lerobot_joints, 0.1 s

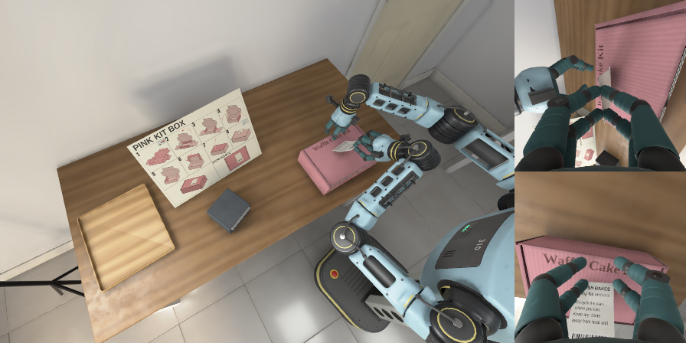R joints 88 10 -76 45 79 -98 124, 612 -108 129, -1 0 -100, 0 -100 0, 36, tips 19 -26 131, 19 27 131, -19 26 131, -19 -26 132. L joints 60 -2 -61 102 17 -105 59, 504 -90 186, 69 -12 -71, -70 12 -70, 0, tips 19 6 130, 19 -6 129, -19 -3 129, -19 12 129. Torso joints 629. Base. Camera 424 482 898, 30 -28 -91, -66 -75 1
{"right_j1.pos": 87.9, "right_j2.pos": 9.7, "right_j3.pos": -75.8, "right_j4.pos": 45.2, "right_j5.pos": 78.9, "right_j6.pos": -98.3, "right_j7.pos": 124.4, "right_grip.pos": 32, "right_thumb_x.pos": 18.6, "right_thumb_y.pos": -25.7, "right_thumb_z.pos": 130.6, "right_index_x.pos": 18.6, "right_index_y.pos": 26.6, "right_index_z.pos": 131.4, "right_middle_x.pos": -18.6, "right_middle_y.pos": 26.4, "right_middle_z.pos": 131.0, "right_ring_x.pos": -18.6, "right_ring_y.pos": -26.0, "right_ring_z.pos": 131.6, "left_j1.pos": 60.2, "left_j2.pos": -2.3, "left_j3.pos": -60.8, "left_j4.pos": 102.0, "left_j5.pos": 16.7, "left_j6.pos": -104.9, "left_j7.pos": 59.3, "left_grip.pos": 0, "left_thumb_x.pos": 19.0, "left_thumb_y.pos": 6.1, "left_thumb_z.pos": 130.1, "left_index_x.pos": 18.6, "left_index_y.pos": -6.2, "left_index_z.pos": 129.4, "left_middle_x.pos": -18.6, "left_middle_y.pos": -2.5, "left_middle_z.pos": 128.6, "left_ring_x.pos": -18.6, "left_ring_y.pos": 11.6, "left_ring_z.pos": 129.2, "t1.pos": 628.5, "forward.pos": 0.0, "left.pos": 0.0, "turn_left.pos": 0.0}

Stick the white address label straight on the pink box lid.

{"right_j1.pos": 89.0, "right_j2.pos": 6.3, "right_j3.pos": -76.0, "right_j4.pos": 37.8, "right_j5.pos": 78.2, "right_j6.pos": -97.4, "right_j7.pos": 120.5, "right_grip.pos": 32, "right_thumb_x.pos": 18.6, "right_thumb_y.pos": -26.4, "right_thumb_z.pos": 131.0, "right_index_x.pos": 18.6, "right_index_y.pos": 26.4, "right_index_z.pos": 131.4, "right_middle_x.pos": -18.6, "right_middle_y.pos": 26.3, "right_middle_z.pos": 131.2, "right_ring_x.pos": -18.6, "right_ring_y.pos": -26.2, "right_ring_z.pos": 131.6, "left_j1.pos": 60.6, "left_j2.pos": -2.4, "left_j3.pos": -60.5, "left_j4.pos": 99.0, "left_j5.pos": 16.7, "left_j6.pos": -102.3, "left_j7.pos": 58.3, "left_grip.pos": 0, "left_thumb_x.pos": 18.8, "left_thumb_y.pos": 1.5, "left_thumb_z.pos": 128.0, "left_index_x.pos": 18.6, "left_index_y.pos": -1.2, "left_index_z.pos": 127.4, "left_middle_x.pos": -18.6, "left_middle_y.pos": 0.9, "left_middle_z.pos": 127.0, "left_ring_x.pos": -18.6, "left_ring_y.pos": 7.9, "left_ring_z.pos": 127.4, "t1.pos": 628.5, "forward.pos": 0.0, "left.pos": 0.0, "turn_left.pos": 0.0}
